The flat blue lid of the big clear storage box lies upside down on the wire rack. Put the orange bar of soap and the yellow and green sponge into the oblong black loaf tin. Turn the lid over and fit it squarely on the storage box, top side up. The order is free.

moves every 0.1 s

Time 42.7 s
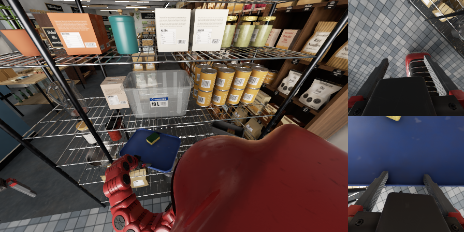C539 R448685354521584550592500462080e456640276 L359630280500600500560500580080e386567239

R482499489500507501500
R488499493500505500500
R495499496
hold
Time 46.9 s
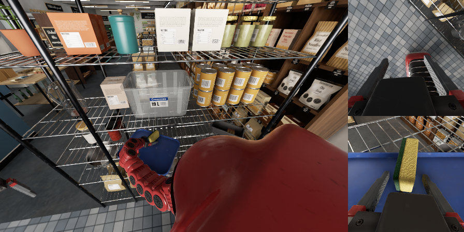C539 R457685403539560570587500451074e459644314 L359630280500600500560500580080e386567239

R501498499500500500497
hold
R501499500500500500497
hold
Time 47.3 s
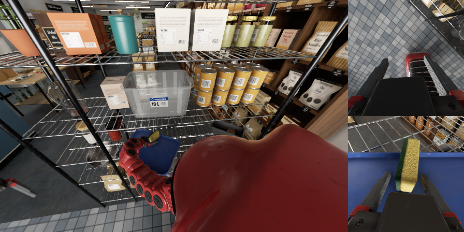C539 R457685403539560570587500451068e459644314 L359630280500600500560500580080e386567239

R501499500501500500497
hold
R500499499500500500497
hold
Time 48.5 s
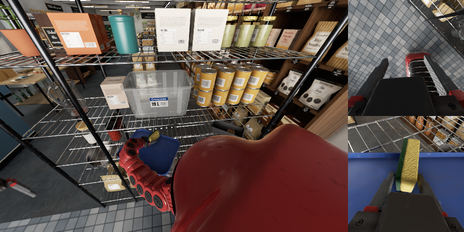C539 R457685403539560570587500451050e459644314 L359630280500600500560500580080e386567239

R501499499500500500497
hold
hold
hold
R502496501500500500507
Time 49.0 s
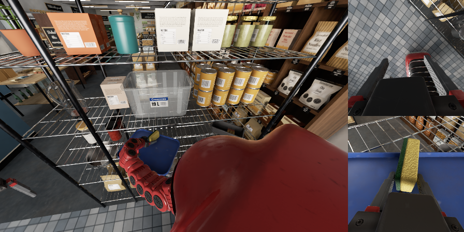C539 R457685403539560570587500451047e459644313 L359630280500600500560500580080e386567239

R503493503
R505489507500501500500
R507486509500502500500
R509483511500503500500
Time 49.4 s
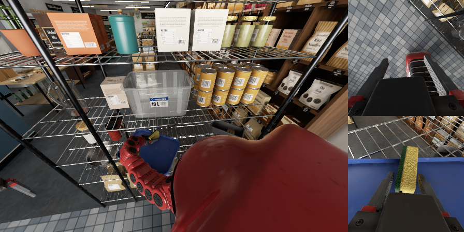C539 R458682405540560569587500450054e459643315 L359630280500600500560500580080e386567239

R509483510500503500500
R508485508
R506489506
R503494503500501501500
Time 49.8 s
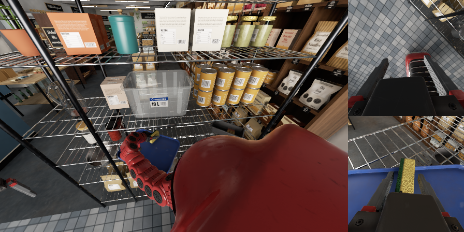C539 R461677408541560568586500448054e459640319 L359630280500600500560500580080e386567239

hold
hold
R501499499500500500497
hold
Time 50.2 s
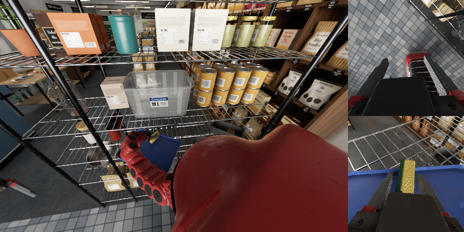C539 R461677408542560568585500448051e459639319 L359630280500600500560500580080e386567239

hold
R501499499501500500497
hold
R501499499500500500497
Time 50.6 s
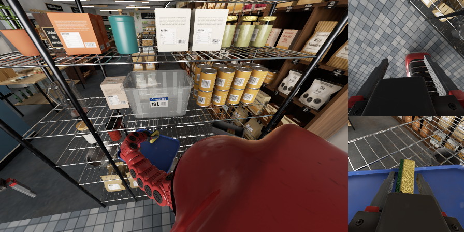C539 R461677408542560568585500448045e459640319 L359630280500600500560500580080e386567239

hold
R501498500500500500497
hold
R501499500500500500497
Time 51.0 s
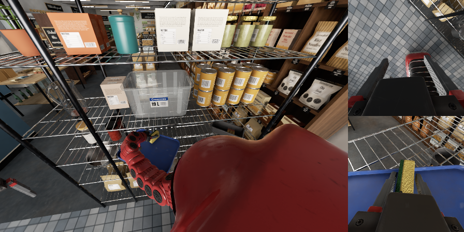C539 R461677408542560568585500448039e459639319 L359630280500600500560500580080e386567239

R500499499
R500499499500500500497
hold
R501499499500500500497
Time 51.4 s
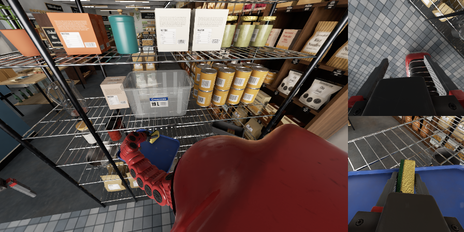C539 R461677408542560568585500448033e459639319 L359630280500600500560500580080e386567239

hold
R501499499500500500497
hold
R501499500500500500497
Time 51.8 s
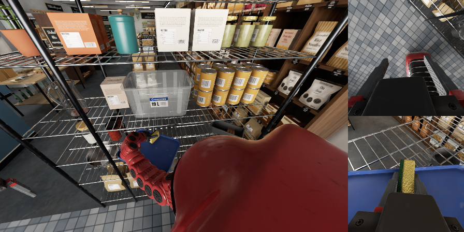C539 R461677408542560568585500448031e459639319 L359630280500600500560500580080e386567239

hold
R501499499500500500497
hold
hold
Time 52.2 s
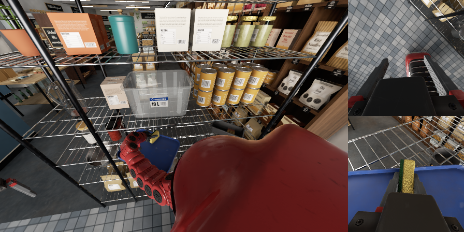C539 R461677408542560568585500448028e459639319 L359630280500600500560500580080e386567239

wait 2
R500494499502499500500
R500489498504499498500
R501481497507497497500
R504476496509496495500
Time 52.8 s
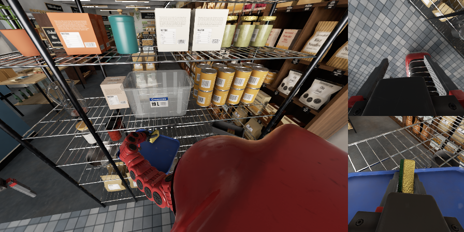C539 R461674408542557571586500449028e459641317 L359630280500600500560500580080e386567239

R517477499509494495500e508513479
R531480503508493496500e517515482
R547488507506493498500
R557489511505492499500
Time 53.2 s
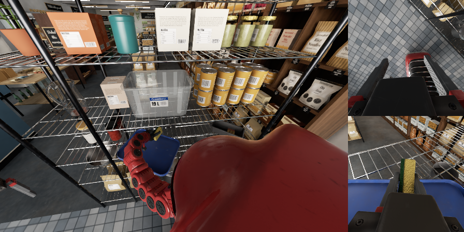C539 R467667408539548578589501455028e464645310 L359630280500600500560500580080e386567239

R561492511504492499500
R563492511503492499500
R563492511503492499500
R563492511503491500500
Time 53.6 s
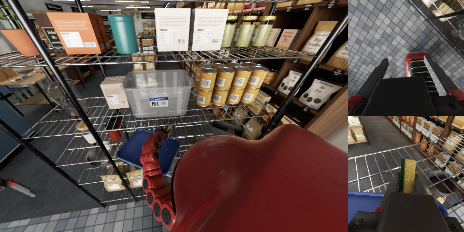C539 R488665412531545584593502465028e476649308 L358630280500600500560500580080e386567239

R563491510503491500500
R563490509502492500500
R562490509502492500500
R561490509502492500500
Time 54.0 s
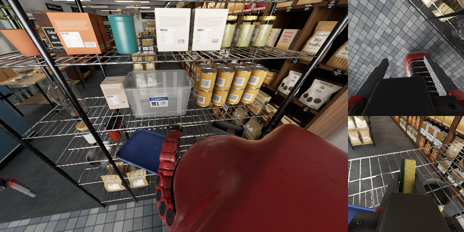C539 R513662416521543588597503476028e491652311 L358630280500600500560500580080e386567239

R561491507502491500500
R561490506503491500500
R561490505503491500500
R560491505502491500500
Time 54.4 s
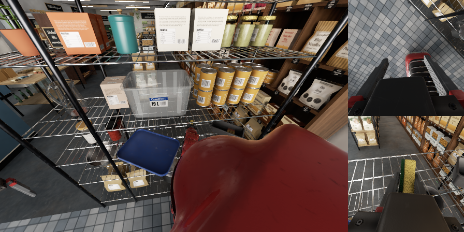C539 R531659419513540591599503485028e513654315 L358630280500600500560500580080e386567239

R561492504502491500500
R561491505502491500500
R561490505502491501500e563491509
R561491505502491501500e563488510
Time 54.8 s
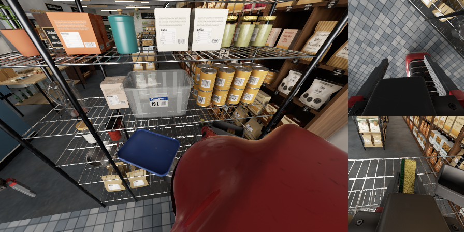C539 R556656421502538592600503497028e536653318 L358630280500600500560500580080e385567239

R561492505501491500500e563485509
R561493506501491500500e564482510
R560495508500491499500
R559497510499491500500
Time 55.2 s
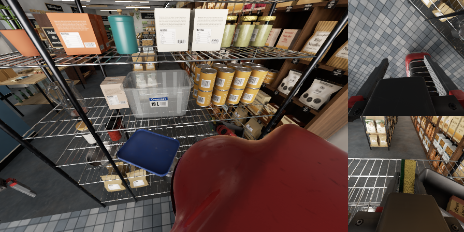C539 R577655424491537593600503508028e559648321 L358630280500600500560500580080e385567239

R557500512498492499500
R553502513497494499500
R541503511497495499500
R529502508497497499500
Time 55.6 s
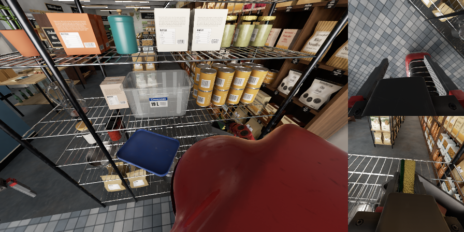C539 R596656429484539591599502517028e578636327 L358630280500600500560500580080e385567239

R514502504
hold
hold
hold
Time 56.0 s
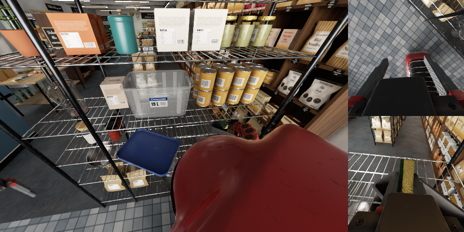C539 R600656430483541590598502518028e582631328 L358630280500600500560500580080e385567239

hold
hold
hold
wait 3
R499502500
